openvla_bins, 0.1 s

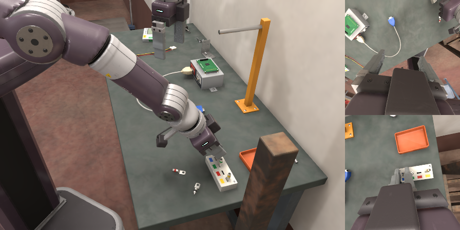R 117 91 752, 55 52 66, 29 62 -73, 14. L -7 -183 767, 0 77 64, -48 56 -68, 94. Camera 606, 0 -77 -64

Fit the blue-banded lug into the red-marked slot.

128 129 128 128 128 128 38 128 128 128 128 128 128 255
